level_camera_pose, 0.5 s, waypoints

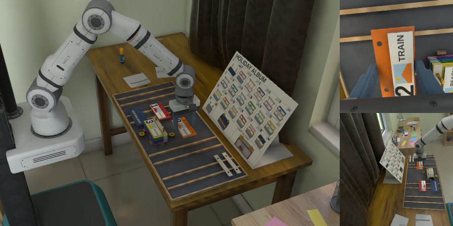R 63 1024 1276, 0 100 0, -92 0 -39, 57. Camera 1112, 0 60 80, 100 -1 0
R516756569500600500408500461057

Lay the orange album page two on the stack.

R490753576500600500408500460042
